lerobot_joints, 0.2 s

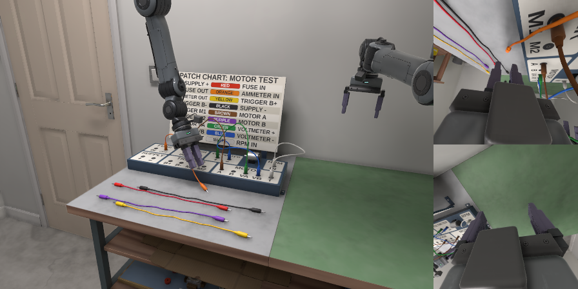R joints -2 4 -31 108 13 -103 18, 369 -78 1121, 0 2 -100, 1 -100 -2, 94. L joints -8 71 -77 87 -16 17 160, 0 373 950, -17 -55 -82, 96 -29 0, 22. Torso joints 771. Base. Camera -732 -156 1353, 80 49 -34, 52 -85 1
{"right_j1.pos": -2.1, "right_j2.pos": 3.6, "right_j3.pos": -30.6, "right_j4.pos": 107.5, "right_j5.pos": 12.6, "right_j6.pos": -103.3, "right_j7.pos": 17.7, "right_grip.pos": 100, "left_j1.pos": -8.0, "left_j2.pos": 70.9, "left_j3.pos": -77.5, "left_j4.pos": 87.1, "left_j5.pos": -15.8, "left_j6.pos": 17.3, "left_j7.pos": 160.3, "left_grip.pos": 24, "t1.pos": 771.1, "forward.pos": 0.0, "left.pos": 0.0, "turn_left.pos": 0.0}

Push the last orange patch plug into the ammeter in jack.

{"right_j1.pos": -2.2, "right_j2.pos": 3.5, "right_j3.pos": -30.6, "right_j4.pos": 107.5, "right_j5.pos": 12.6, "right_j6.pos": -103.3, "right_j7.pos": 17.7, "right_grip.pos": 100, "left_j1.pos": -7.2, "left_j2.pos": 67.1, "left_j3.pos": -77.2, "left_j4.pos": 82.2, "left_j5.pos": -17.0, "left_j6.pos": 18.7, "left_j7.pos": 159.8, "left_grip.pos": 24, "t1.pos": 771.2, "forward.pos": 0.0, "left.pos": 0.1, "turn_left.pos": 0.0}
